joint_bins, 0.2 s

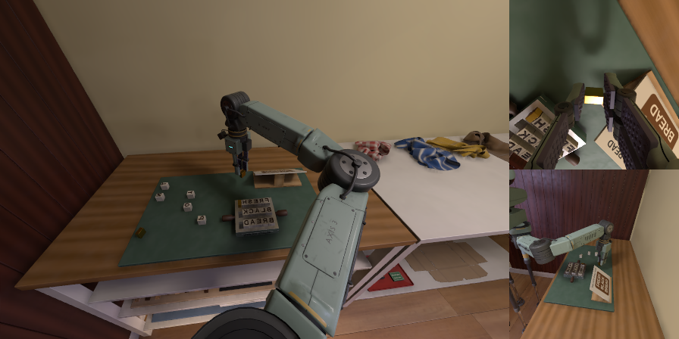R joints 47 103 -80 88 -78 100 -8, 771 -14 105, 1 0 -100, 79 -62 1, 23. Torso joints 593. Base. Camera 242 -10 515, 78 -9 -62, -11 -99 0

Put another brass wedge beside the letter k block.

145 127 139 165 134 129 110 0 128 128 128 128
